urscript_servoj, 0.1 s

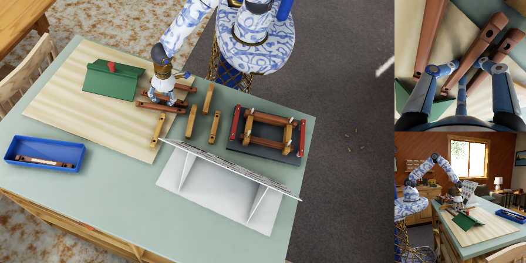R joints 33 42 -18 104 17 39 -48, 366 -337 26, -5 1 -100, 98 -21 -5, 31, tips 0 -11 148, 23 20 147, -23 19 147. Torso joints 572. Base. Camera 1100 -248 1022, -51 4 -86, -4 100 7
servoj([0.5717, 0.7357, -0.3214, 1.8087, 0.2942, 0.6889, -0.8393])
rq_move(200)
set_thumb([0.000, -0.011, 0.148])
set_index([0.023, 0.020, 0.147])
set_middle([-0.023, 0.019, 0.147])
set_torso([0.572])
set_base([0.000, 0.000, 0.0000])

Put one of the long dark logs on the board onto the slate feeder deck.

servoj([0.5556, 0.6925, -0.3361, 1.8111, 0.2781, 0.7299, -0.8237])
rq_move(226)
set_thumb([0.000, 0.012, 0.133])
set_index([0.021, 0.004, 0.144])
set_middle([-0.025, 0.006, 0.146])
